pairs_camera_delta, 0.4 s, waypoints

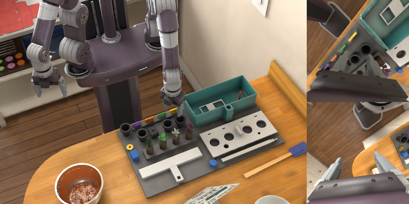R -409 -37 1686, 4 64 77, 100 0 -6, 94. L 86 33 1784, 6 63 77, 82 41 -40, 56. Base. Camera 1519, -5 -63 -77

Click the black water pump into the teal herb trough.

R: position x=+0 y=+0 z=+0 rotation rx=+0.0 ry=+0.1 rz=-0.1 | L: position x=-90 y=+64 z=-10 rotation rx=+0.9 ry=+15.5 rz=+20.0 | base forward=+0 left=+0 turn_left=+0.0
